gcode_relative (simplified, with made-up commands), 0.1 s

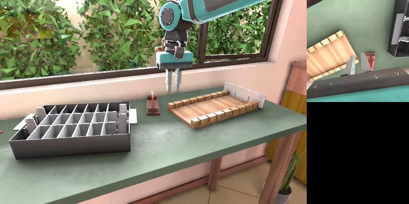R 619 124 887, 0 0 -100, 31 95 0, 18. Camera 153 513 1103, 76 -50 -41, -55 -84 0

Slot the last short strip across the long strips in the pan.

G91 G1 X-3.3 Y-23.4 Z0.0 A0.2 B0.0 C0.9 S18.5
